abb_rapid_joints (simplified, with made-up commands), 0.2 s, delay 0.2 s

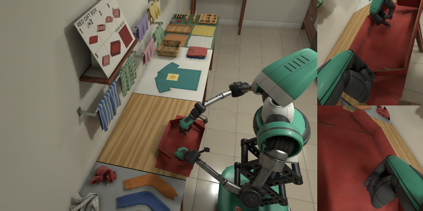R joints 49 36 -59 98 44 -53 13, 531 -45 14, 6 4 -100, 76 64 7, 0, tips 21 44 80, 18 42 122, 6 43 75, -10 40 66, -22 39 60. L joints 21 36 -12 108 60 -73 -27, 496 191 58, 6 -6 -100, -65 76 -8, 0, tips 21 -44 80, 17 -47 124, 6 -43 75, -10 -40 66, -22 -39 60. Torso joints 255. Base. Camera 359 1027 1303, 23 -70 -68, -96 -26 -6
T_ROB_R: MoveAbsJ [48.9,35.7,-59.1,98.1,44.4,-53.1,13.2], v10, fine, tool0;
T_ROB_R: g_MoveTo 0.0;
T_ROB_R: Set_thumb [21.0,43.9,80.3];
T_ROB_R: Set_index [18.3,42.0,121.5];
T_ROB_R: Set_middle [5.8,43.4,74.7];
T_ROB_R: Set_ring [-10.3,40.1,65.8];
T_ROB_R: Set_little [-22.4,38.8,60.2];
T_ROB_L: MoveAbsJ [20.9,36.4,-12.4,107.7,59.7,-73.3,-27.2], v10, fine, tool0;
T_ROB_L: g_MoveTo 0.0;
T_ROB_L: Set_thumb [21.0,-43.7,80.3];
T_ROB_L: Set_index [17.3,-47.2,124.3];
T_ROB_L: Set_middle [6.2,-43.4,74.7];
T_ROB_L: Set_ring [-10.2,-40.1,66.2];
T_ROB_L: Set_little [-22.5,-38.9,60.1];
Set_torso [255.2];
Set_base [0.0,0.0,0.0];

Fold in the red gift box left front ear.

T_ROB_R: MoveAbsJ [48.7,35.6,-59.3,97.7,44.2,-52.9,13.0], v20, fine, tool0;
T_ROB_R: Set_thumb [21.0,44.0,80.2];
T_ROB_R: Set_index [17.3,46.0,123.6];
T_ROB_R: Set_middle [5.8,43.5,75.1];
T_ROB_R: Set_ring [-10.3,40.1,65.7];
T_ROB_R: Set_little [-22.9,38.9,60.6];
T_ROB_L: MoveAbsJ [24.1,32.9,-17.0,107.6,55.1,-73.4,-23.2], v100, fine, tool0;
T_ROB_L: Set_thumb [21.4,-44.1,80.9];
T_ROB_L: Set_index [17.0,-47.7,124.8];
T_ROB_L: Set_middle [6.0,-42.9,75.2];
T_ROB_L: Set_ring [-10.2,-40.1,66.1];
T_ROB_L: Set_little [-22.6,-38.2,60.8];
Set_base [-0.2,0.0,0.0];
